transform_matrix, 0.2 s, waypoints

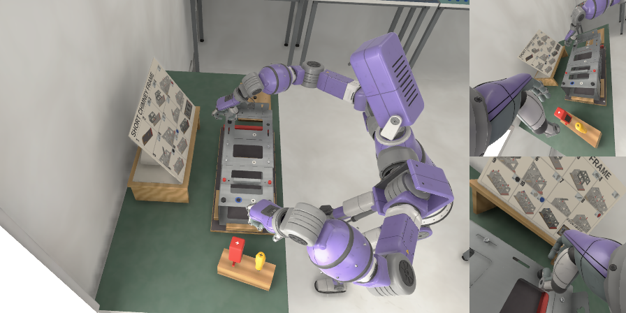R 646 -254 165, 0 -4 -100, 100 0 0, 12, tips 17 28 107, 17 66 108, 6 43 74, -10 40 66. L 498 353 393, 0 0 -100, -68 73 0, 60, tips 15 -9 124, 24 -84 125, 6 -84 125, -10 -40 66. Base. Camera 580 769 1211, 1 -62 -78, -100 -5 3
right matrix: 0.001 1.000 -0.001 0.646 0.999 -0.001 -0.041 -0.254 -0.041 -0.001 -0.999 0.165; gripper: 0.012; thumb: 0.017 0.028 0.107; index: 0.017 0.066 0.108; middle: 0.006 0.043 0.074; ring: -0.010 0.040 0.066
left matrix: -0.732 -0.681 0.000 0.498 -0.681 0.732 -0.002 0.353 0.001 -0.002 -1.000 0.393; gripper: 0.060; thumb: 0.015 -0.009 0.124; index: 0.024 -0.084 0.125; middle: 0.006 -0.084 0.125; ring: -0.010 -0.040 0.066
base: 0.000 0.000 0.000

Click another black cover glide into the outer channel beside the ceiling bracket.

right matrix: 0.001 1.000 -0.006 0.648 1.000 -0.001 -0.006 -0.253 -0.006 -0.006 -1.000 0.158; gripper: 0.013; middle: 0.006 0.044 0.074; ring: -0.010 0.041 0.065
left middle: 0.006 -0.085 0.125
